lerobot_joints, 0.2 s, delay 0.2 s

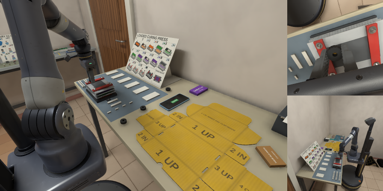R joints -54 22 94 0 64 -125, 297 320 111, 0 -1 -100, 2 100 -1, 27. Torso joints 456. Base. Camera 94 -477 445, 48 71 -51, 80 -59 -7
{"j1.pos": -53.7, "j2.pos": 21.9, "j3.pos": 94.1, "j4.pos": -0.5, "j5.pos": 64.0, "j6.pos": -125.1, "grip.pos": 24, "t1.pos": 455.5, "forward.pos": 0.0, "left.pos": 0.0, "turn_left.pos": 0.0}

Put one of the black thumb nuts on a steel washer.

{"j1.pos": -61.1, "j2.pos": 30.1, "j3.pos": 83.3, "j4.pos": 0.1, "j5.pos": 66.6, "j6.pos": -131.0, "grip.pos": 18, "t1.pos": 455.5, "forward.pos": 0.0, "left.pos": 0.0, "turn_left.pos": 0.0}
